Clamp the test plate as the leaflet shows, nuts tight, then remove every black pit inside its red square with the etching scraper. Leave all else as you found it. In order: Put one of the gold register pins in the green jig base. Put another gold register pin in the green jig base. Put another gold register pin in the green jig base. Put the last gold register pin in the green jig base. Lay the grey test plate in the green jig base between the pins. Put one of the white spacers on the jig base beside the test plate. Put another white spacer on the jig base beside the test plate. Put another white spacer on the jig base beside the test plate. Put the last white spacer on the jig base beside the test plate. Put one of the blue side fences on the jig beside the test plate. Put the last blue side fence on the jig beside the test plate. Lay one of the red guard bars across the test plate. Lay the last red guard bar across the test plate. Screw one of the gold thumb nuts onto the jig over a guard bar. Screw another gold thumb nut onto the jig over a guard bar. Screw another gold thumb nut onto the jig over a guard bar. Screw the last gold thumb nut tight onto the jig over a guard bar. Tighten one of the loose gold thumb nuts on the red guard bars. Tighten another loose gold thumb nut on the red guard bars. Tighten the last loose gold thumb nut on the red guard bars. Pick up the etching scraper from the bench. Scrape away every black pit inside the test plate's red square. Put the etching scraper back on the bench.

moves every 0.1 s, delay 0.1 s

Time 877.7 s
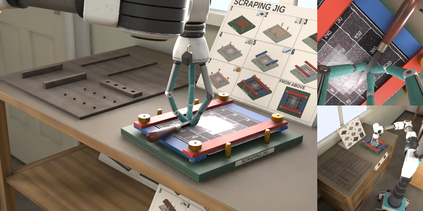C521 R520616522498600498435500576006t500488699i502506698m492506699e495531436

R518503468500529500500
R491503515500483500500
R461503553499445500500
R449503560499436500500
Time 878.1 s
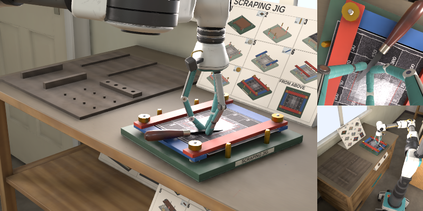C521 R523616519498600499440500580006t500486699i501505698m492504699e494530434

R474503528499471500500
R511503487500517501500
R537503449501555501500
R541503434501564501500
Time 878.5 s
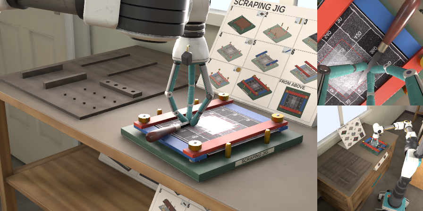C521 R520616522498600498435500576006t500488699i502506698m492506699e495531436

R518503467500529500500
R491503515500483500500
R461503553499445500500e515520536
R449503560499436500500
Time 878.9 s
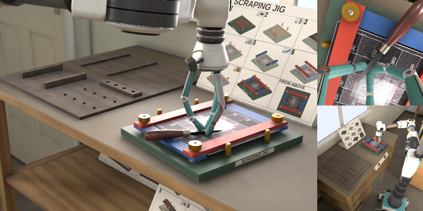C521 R523616519498600499440500580006t500486699i502505698m492504699e494530434

R474503528499471500500i496495498
R511503487500517500500
R537503448501555501500
R541503434501564501500i495493497
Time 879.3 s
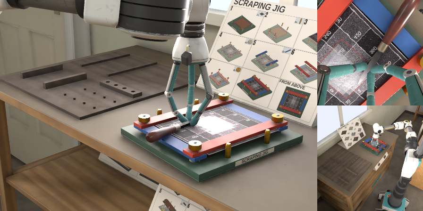C521 R520616522498600498435501576006t500488699i502506698m493506699e495531436

R518503467500529501500
R491503515500483500500
R462503553499445500500
R449503560499436500500i497494498
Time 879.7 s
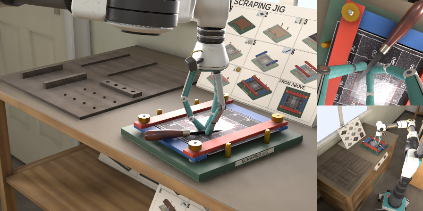C521 R523616519498600499440500580006t500486699i502505698m492505699e494530434

R474503528499471500500
R510503487500517500500i495494498
R537503449501555501500
R541503433501565501500
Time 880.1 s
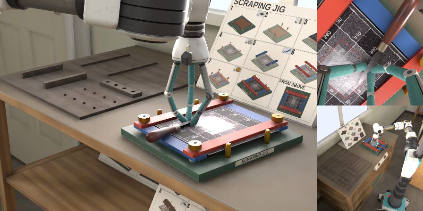C521 R520616522498600498435501576006t500488699i502506698m493506699e495531436

R521502463500533501500
R496502507500490500500
R471503545499455500500e513518530
R458503557499443500500e515520538
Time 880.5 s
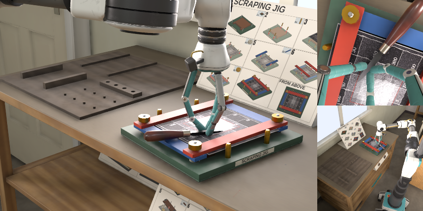C521 R524616517498600499445500584006t500486699i502505698m492505699e494530433

R462503544500455500500i496495498
R475503525500474500500i495494498
hold
hold
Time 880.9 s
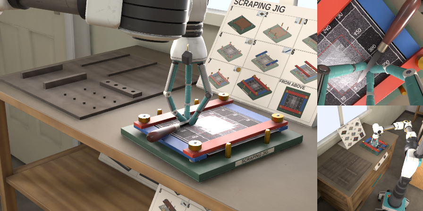C521 R515616528499600497418501557005t500486699i502504698m493504698e496533440

hold
R497502501500499501500
hold
hold
hold
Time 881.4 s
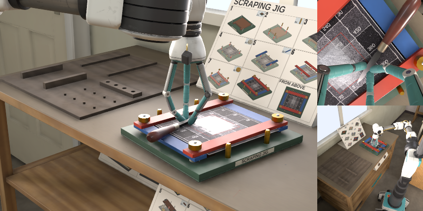C521 R515616528499600497417501556005t500486699i502505699m492504698e496533441

R515503482500520501500
R531503463500540501500
R541503442500558500500
R535503439500557500500
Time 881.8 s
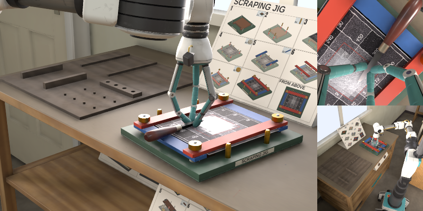C521 R522616520497600498439500579006t500488699i501506699m492506699e494530435

R512502474500522500500
R487502520500478500500
R460502555499443500500
R448502561499435500500
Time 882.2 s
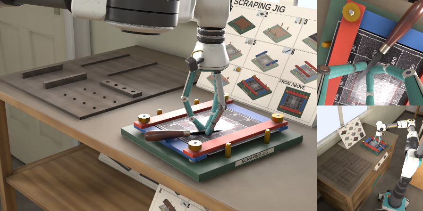C521 R523616519498600499439500580006t500486699i501505699m492504699e494530434

R474502528499471500500
R511503486500517500500
R538503448501555501500
R541503433501564501500
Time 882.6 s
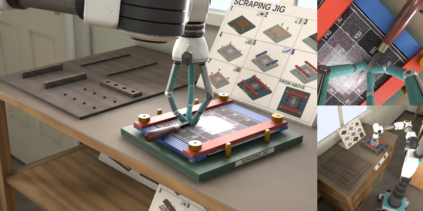C521 R520616522498600498434500575006t500488699i501506699m492505699e495531436

R518502468500529501500
R490502515500483500500
R461502553499445500500e515520536
R449502560499436499500
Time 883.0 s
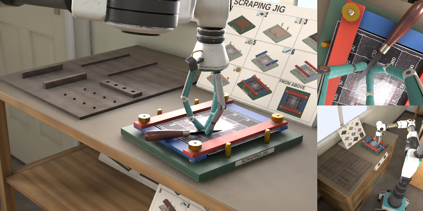C521 R523616518497600499439500579006t500486699i501505699m492504699e494530434

R474502528499471500500
R511503487500517500500
R538503448501555501500
R541503434501564501500
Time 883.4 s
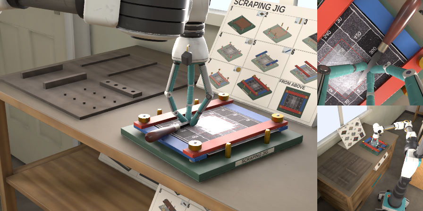C521 R520616522498600498434500575006t500488699i501506699m492506699e495531436

R519502467500529500500
R491502515500483500500
R462502553499445500500
R449502561499436500500
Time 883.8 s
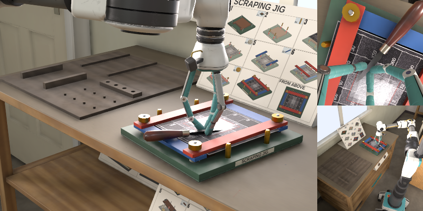C521 R522616518498600499439500579006t500486699i501505699m492504699e494530434

R474502528499471500500
R511502487500517500500
R538503448501555500500
R541503434501564500500
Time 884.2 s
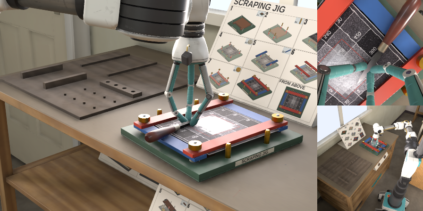C521 R520616522498600498434500575006t500487699i501506699m492505699e494531435

R518502467500529500500
R490502515500483500500
R461502553499445500500e515520536
R449502561499436500500
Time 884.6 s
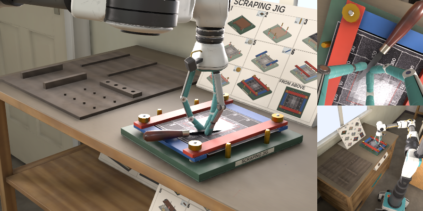C521 R522616518498600499439500579006t500486699i501505699m492504699e494530434

R474502528499471500500
R511502487500517501500
R538503448501555501500
R541502434501564501500
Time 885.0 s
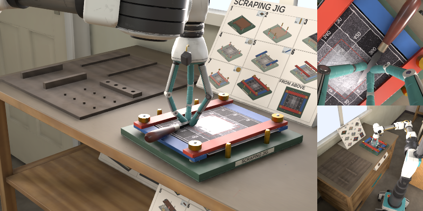C521 R520616521498600498434500575006t500487699i501506699m492505699e494531435

R519502467500529500500
R491502515500483500500
R461502553499445500500
R448502561499435500500
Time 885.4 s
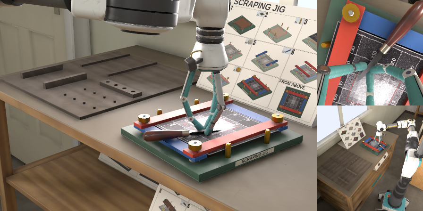C521 R522616518498600499439500579006t500486699i501505699m492504699e494530434

R471502532499467500500
R506502494500510500500
R534503459501545500500
R541503442501558501500
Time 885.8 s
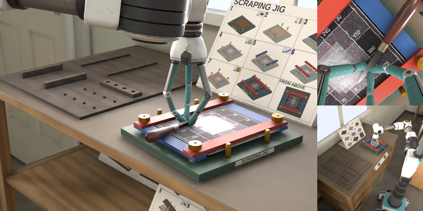C521 R519616523498600498430500571006t500487699i501506699m492505699e495532437

R530502451500545501500
R516502470500526501500
hold
hold
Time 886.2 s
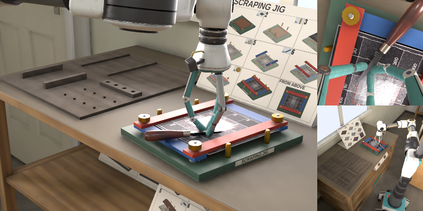C521 R526616512497600499462499592006t500488699i501506699m492506699e492527429

hold
hold
R487503520499481499500
R473503541499461499500
R455502557500443500500e515523537
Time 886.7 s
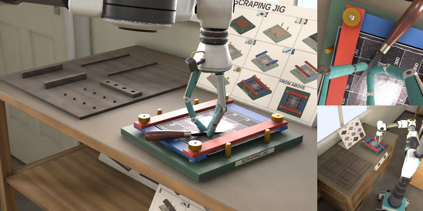C521 R526616513498600499455500589006t500487699i501505699m492505699e493529432

R451502553500443500500e513518535
R478502520500478501500
R515503481500521500500
R539503446500557501500
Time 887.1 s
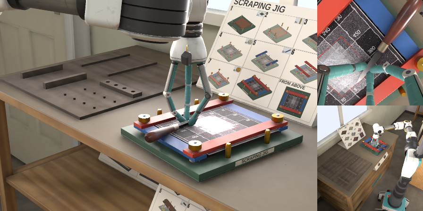C521 R515616527499600498419500559005t500487699i502505699m492505699e496532438

R542503433500565501500
R518503467500530501500
R491503515500483500500
R461503553499445500500
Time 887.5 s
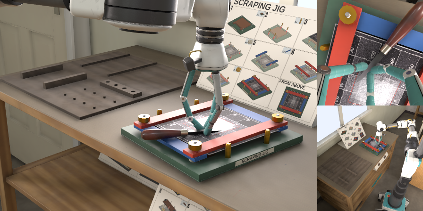C521 R525616512497600499460499592006t500487699i501506699m492505699e492528430

R449502561499435500500
R474503528500471500500
R511503487500517500500
R538503448501555500500
